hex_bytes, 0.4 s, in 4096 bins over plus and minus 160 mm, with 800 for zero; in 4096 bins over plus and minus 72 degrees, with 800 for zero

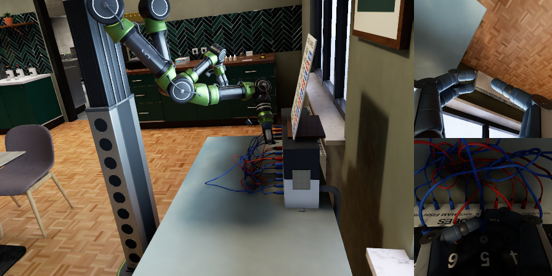R 210 524 1194, 11 99 3, 10 -4 99, 4, tips 0 -11 127, 12 10 130, -12 11 132. L 54 396 1809, 16 99 2, -27 2 96, 24, tips 0 21 130, 12 -20 131, -12 -20 130. Base. Camera 679, -4 36 93, 99 11 0

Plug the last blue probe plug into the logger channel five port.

7907FE82F800800800FFF8008008008008008008008008008048007FD800800800CDD800800800800800800800800800800800800
